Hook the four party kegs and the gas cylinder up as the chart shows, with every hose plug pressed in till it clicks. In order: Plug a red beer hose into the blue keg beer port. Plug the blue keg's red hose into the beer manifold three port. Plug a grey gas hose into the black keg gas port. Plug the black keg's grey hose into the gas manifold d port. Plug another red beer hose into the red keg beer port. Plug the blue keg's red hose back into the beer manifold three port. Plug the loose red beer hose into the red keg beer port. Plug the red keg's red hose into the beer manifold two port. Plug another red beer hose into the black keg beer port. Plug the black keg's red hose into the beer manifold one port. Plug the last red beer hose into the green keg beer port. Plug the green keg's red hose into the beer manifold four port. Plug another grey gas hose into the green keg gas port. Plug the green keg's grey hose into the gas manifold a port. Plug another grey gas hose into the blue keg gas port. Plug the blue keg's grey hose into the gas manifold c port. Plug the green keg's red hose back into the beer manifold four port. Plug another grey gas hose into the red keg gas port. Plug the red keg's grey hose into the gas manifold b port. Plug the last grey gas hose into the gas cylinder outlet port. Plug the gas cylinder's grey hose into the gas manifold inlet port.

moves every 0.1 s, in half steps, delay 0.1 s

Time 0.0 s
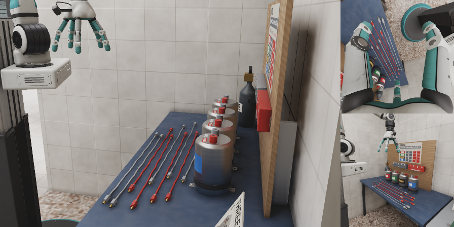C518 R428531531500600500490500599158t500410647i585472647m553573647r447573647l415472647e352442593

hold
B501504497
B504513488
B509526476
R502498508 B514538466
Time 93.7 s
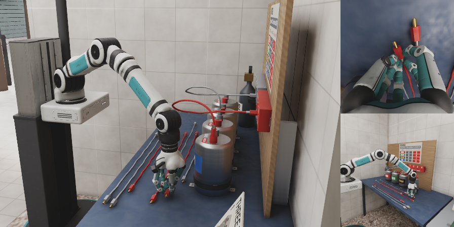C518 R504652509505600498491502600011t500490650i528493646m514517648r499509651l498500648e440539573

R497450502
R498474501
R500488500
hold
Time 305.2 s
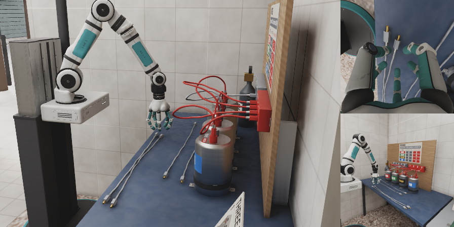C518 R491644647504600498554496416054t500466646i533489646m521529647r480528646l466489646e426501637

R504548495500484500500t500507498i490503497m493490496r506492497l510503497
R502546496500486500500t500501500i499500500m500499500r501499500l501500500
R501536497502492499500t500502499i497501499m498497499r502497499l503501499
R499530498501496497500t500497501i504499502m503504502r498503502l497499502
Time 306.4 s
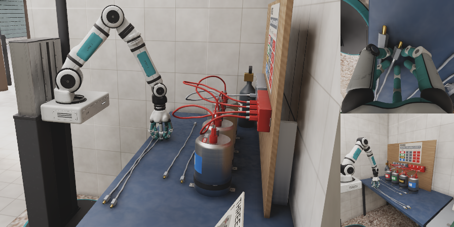C518 R492658647504600499563497423037t500471646i525493647m515520646r486520647l476492646e437508638

Ri493501499m497496500r503495500l504501500
Ri493501499m497496500r503495500l505501500
Ri493501499m497496500r503495500
Ri493501499m497496500r504495499l505502500
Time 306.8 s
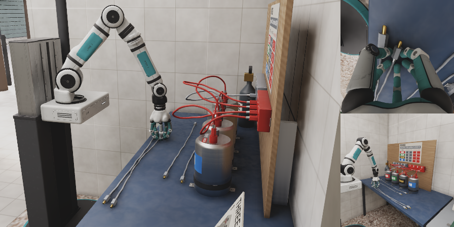C518 R492658647504600499563497423029t500470646i521494648m511516647r489515647l479493647e437508638

Ri493501499m497495500r504495499l505502500
Ri492501499m497495500r504495499l505502500
Ri492501499m497495500r503495500l506502500
Ri491501498m496495499r503494499l502501499
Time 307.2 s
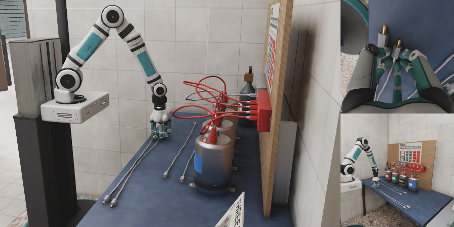C518 R492657647504600499563497423023t500469647i518496648m508511647r492512648l482494648e437508638

Ri491501498m496495500r504493499
Ri490501498m496495501r505491501
Rm495494501r506492500
Ri489502500m494493500r505494499
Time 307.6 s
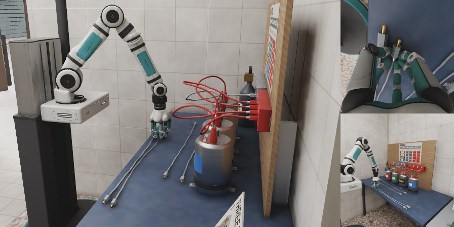C518 R492657646505600499563496423018t500468647i515497649m506507649r494507651l481492648e437508638

R496508500i488503499r502498496
R495502499i487503498
R494492497i488502496m495493496
R495476499t500505498i487503493m494491495r509491495l509504496
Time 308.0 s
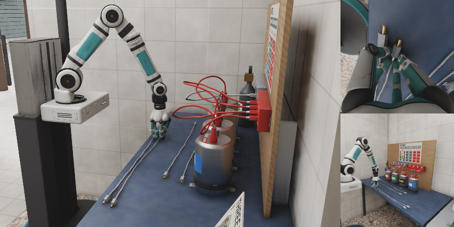C518 R492657647505600499563496423017t500468647i511498652m504506651r492507650l479492648e436507638

R497454499t500511496i479506488m490484490r515483491l516507492
R497438499t500517493i472509481m485477484r521477484l524509486
R498444497i471509480m485478483r522477481l524510485
R499464498t500516493i469509481r523477481l523510485
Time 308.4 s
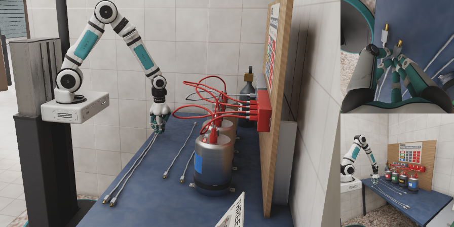C518 R492646647505600499563496423011t500471646i510498651m498499646r491504651l482492648e430503637

R499484498t500511495i475507486m492488491r519482486l518508489
Rt500507497i481505491m496495496r515488491l512506493
R497498499t500499501i488503494m502507504r509491494l507506496
hold
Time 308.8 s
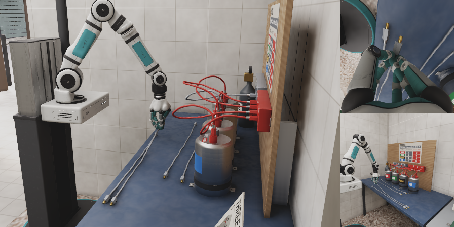C518 R492643647505600499563496423012t500477644i506499650m494488640r496503650l485491646e427501637

Rt500495502i494500497m506512507r502499499l499503500
Rt500498501i492501496m503508505r505495497l503505498
Rt500502500i487502494m501504503r508490494l508506496
R498498497
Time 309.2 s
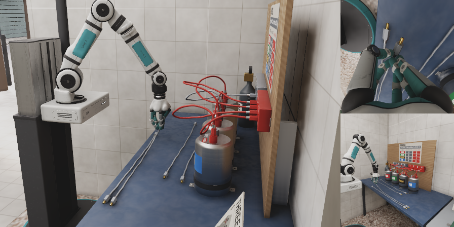C518 R492643647505600499563496423014t500474646i506500650m493489640r495503650l483494647e426501637

Rt500505498i485503493m502503502r510490493l510503495
Rt500499501i496500498m508513508r504499498l501499500
Rt500501501i497500498m510516510r503500499l504500500
Rt500502501i496500498
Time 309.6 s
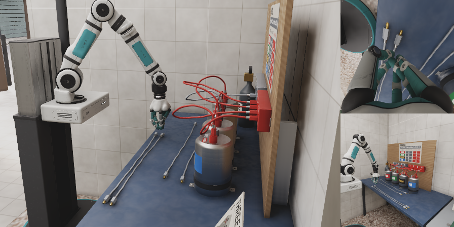C518 R492643646504600499563496423012t500476645i507499651m494488639r496503650l484496647e426501637

Rt500504501l506501500
Rt500504501l506501500
Rt500505500i494500498m504511507l507502499
Rt500506500l508502499
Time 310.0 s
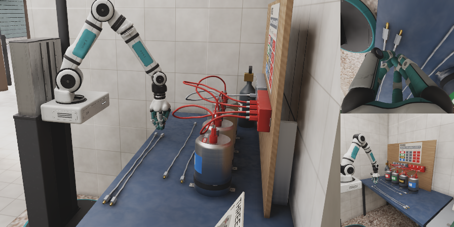C518 R492643646504600499563496423008t500479647i510499651m498492642r497506650l487496648e426501637

Rt500507499l510503500
Rt500508499
Rt500508498i493500497m504510506r500496499l508501499
Rt500503498i505496497m512521506r492506499l496497497
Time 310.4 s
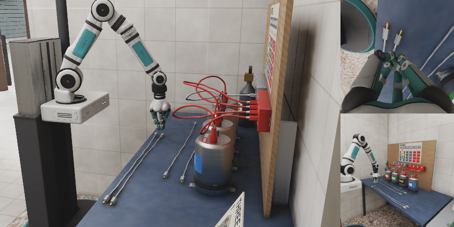C518 R492643646504600499563496423005t500483649i511499652m498494644r498507651l488498652e426501637

Rt500499498i508494497m513521504r490508498l495497495
Rt500495498i509494496m514522503r490509496l492496495
Rt500491499i509495496m513518502r492509497l489496497
Rt500490500i510496498m509513500r493510498l488496499
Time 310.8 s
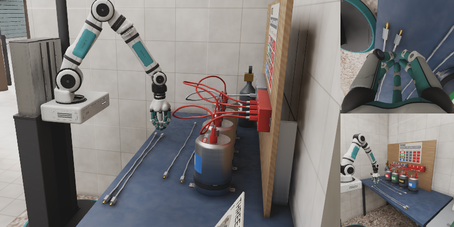C518 R492643646504600499563496423019t500481647i517495648m509512647r489514648l484495647e426501637

Rt500489500i511496499m508511500r493510499l488496500
Rt500491500i510497500m506509500r494508499l490496500
Rm504506500
Rr498503500
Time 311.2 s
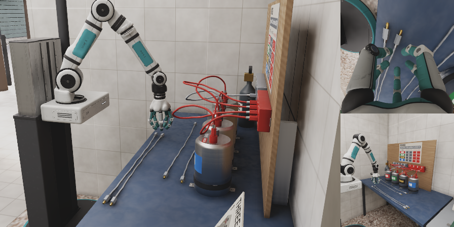C518 R492643646504600499563496423046t500469646i529490646m518524647r482525646l471491646e426501637

hold
hold
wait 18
R500522507500502500500
R502544515500504500500
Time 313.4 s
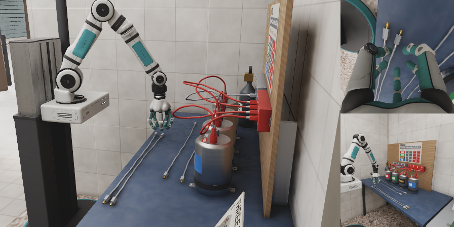C518 R492644647505600499563496422050t500467646i531490647m519526647r481527646l469490646e426501637

R503550517500504500500
R501542513
R499534505501502497500
R497528499t500501500i498501500m499499500r501499500l501501500
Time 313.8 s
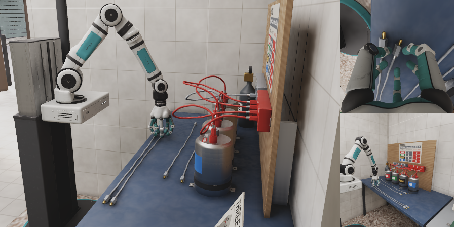C518 R493655650504600499561496421050t500467646i531490647m519526647r481527646l469490646e434506639

R497518499t500504500i495502500m497496500r502497500l504502500
R499508498t500504500
R499504498t500504500i495501500m497496500r503497500l504501500
R499504498t500504500i495501500m497496500r503497500l504501500
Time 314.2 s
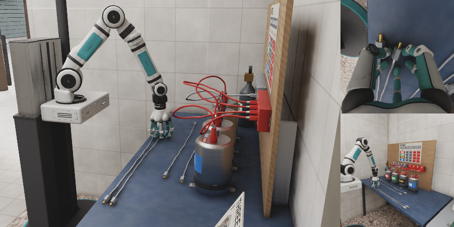C518 R493658650505600499561496421043t500470646i528491647m517523647r482524646l472491646e437508640

Rt500499500i495501500m497496500r503497500l504501500
Ri494501499m497496500r502496500l504501500
Ri493501499m497496500r502496500l504501500
Rm497496500r502496500l503501501
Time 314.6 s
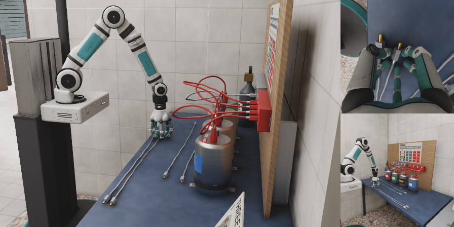C518 R493658650505600499561497421036t500471646i525493647m514519647r485521646l476492646e437508640

Ri494501500m497496500r503496501l503501501
Ri493501500m497496500l504501501
Ri493501499m497496500r503496500l504502500
Ri492502499m497495500r504495500l505502500
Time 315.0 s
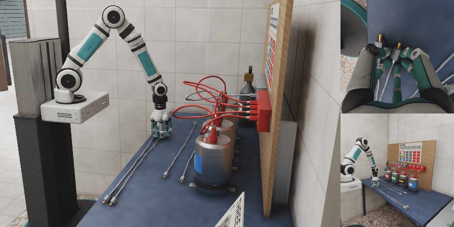C518 R493658650505600499561496421030t500470646i521494648m511515647r488517647l479493647e437508640

Ri492502499m497495500r504495500l500500499
Ri492501499m496495500r504495500
Ri491501498m496495499r504494499
Ri491502498m496495499r504494499l501500500
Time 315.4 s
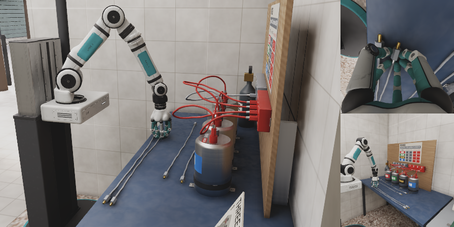C518 R493657650505600499561496421022t500469646i517496648m507509647r492512648l478493647e437508640

Ri491502498m495494502r504494499l501500500
Ri491502498r503496500
Ri490502498m494493499r502499499
Rt500501500i488502500m498499499r502500498l501501499
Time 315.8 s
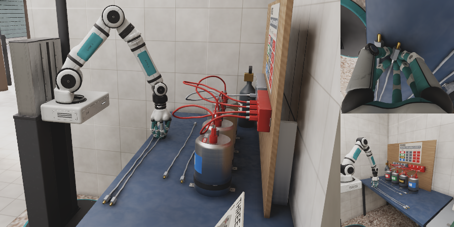C518 R493657650506600499561496421017t500468647i515497649m504504650r492508649l477492648e437508640

R494504497i488503499m498499499
R493498495i487503497
R494486497t500502499i489502495m498496498r505497497l503502498
R496468498t500507497i482504490m493488493r510490493l511504495
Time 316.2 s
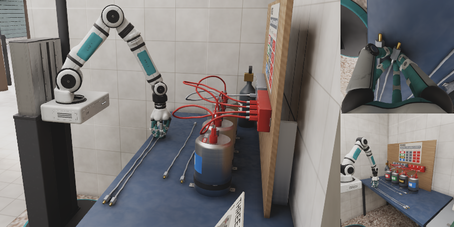C518 R493656650505600499561496421018t500469647i512498652m503506650r491509648l477492647e436508640

R497444499t500513494i474507484m488481487r515483487l518507490
R497436499t500516493i469509480m485478483r517480483l522508487
R497452499
R499474498t500512496i473507484m489482487r515484487l518507491
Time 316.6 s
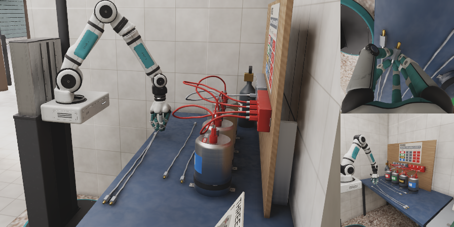C518 R493645650505600499561496421013t500471645i510498651m501503649r491507647l479492646e429503638

Rt500510496i476506485m490484489r514486488l516507492
R499496498t500509496i477506486m491485489r513487489l515506492
Ri476506486m490485490
hold
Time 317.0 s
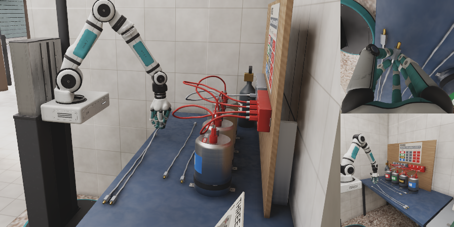C518 R493643650505600499561496421013t500471646i510498651m501503649r491507647l479492646e427501638

hold
hold
hold
hold
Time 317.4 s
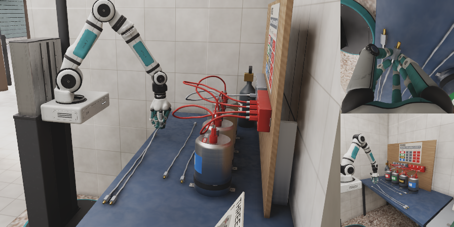C518 R493643650505600499561496421013t500471646i510498651m501503649r491507647l479492646e427501638

hold
R496478514494490497500
R495456531487478494500t500515494i469509481m486480484r517482484l521508488
R493436548481468488500t500516493i467509478m485478482r518480482l523509486
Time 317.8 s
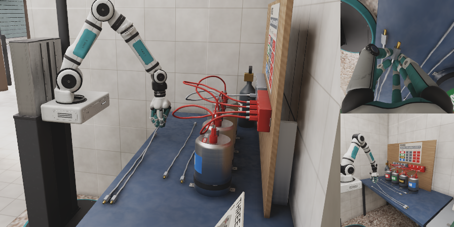C518 R493640652507600496565493424013t500471646i510498651m500503649r491507647l479492646e425501639

R496422556477464481500m485477481r519480481
R505408555473462474500i467509477
R520400546472466468500
R545398525472474463500t500516492
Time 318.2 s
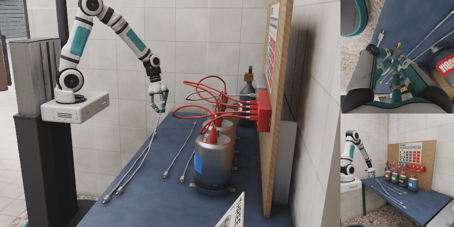C518 R494622664526595482579468448012t500472646i510498651m500502648r491507647l479492646e411495642

R565404504472484463500
R579414484471492462500t500518491i464510474m483475478r520477478l526510483
R588424469471496462500t500520490i461511470m481472474r522475475l529511480
R593436457471498462500t500522488i458512466m480469470r524473471l532512477
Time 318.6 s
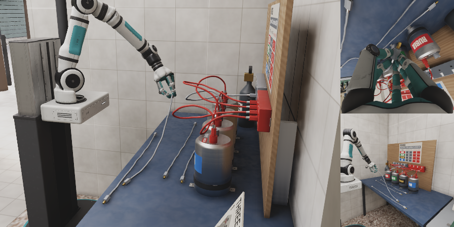C518 R510602663553578467571438467012t500472645i509499651m500502648r491507647l479492646e405493642

R595450449470500464500
R590474445468500470500
R583494440466498478500l531512478
R570504441462494490500
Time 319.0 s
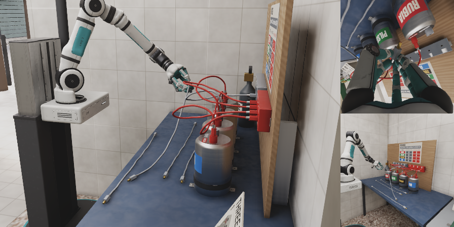C518 R531592652569554452554417484011t500473645i509499651m500502648r491506647l480492646e413496645

R558504445456492500500
R553502448454490504500
R551504449454490504500
R550504447454490504500
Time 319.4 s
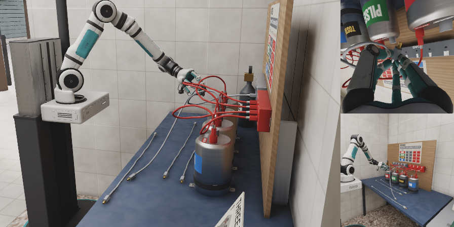C518 R545592641573537443553417515010t500473645i510499651m500502648r491506647l480491646e426502647

R551502449455492506500
R551500449456492505500
R550498450456490505500
R544496453458490504500
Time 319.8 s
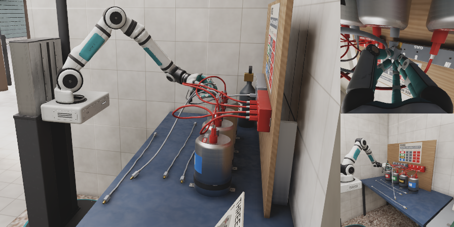C518 R557592630576519438554429545010t500474645i510499651m500502648r491506647l480491646e437509647

R540494461464492502500
R524496474478494501500
R511496487489498502500
R501496495
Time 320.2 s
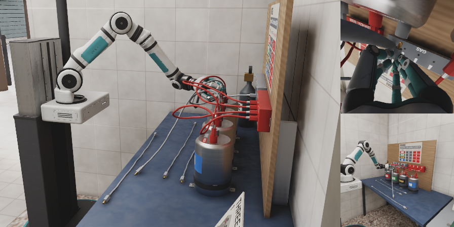C518 R565591623579507439553442562010t500474645i510499651m500502648r491506647l480491646e444515644

hold
hold
hold
R498502497495500503500
R500508496490500506500
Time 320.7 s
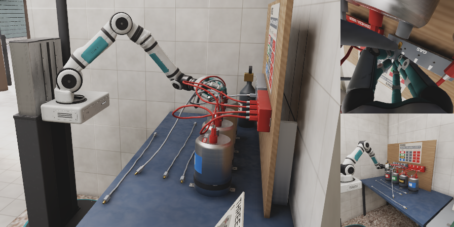C518 R565591622579507439553443563010t500474645i510499651m500502648r491506647l480491646e445515644

R498510497
R496510498
R497510499
R499510498
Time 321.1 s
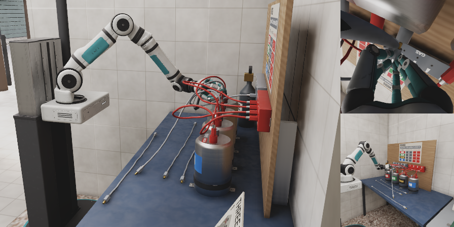C518 R565594622579506439554447565010t500474645i510499651m500502648r491506647l480491646e446517644

R499508498
R496508498
hold
hold
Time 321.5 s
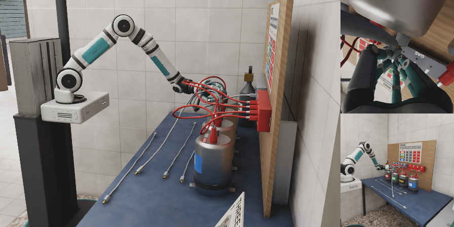C518 R565595622579506439554447565010t500474644i509499651m500502648r491506647l480491646e447518644

hold
R497514499
R497522499
R497528499
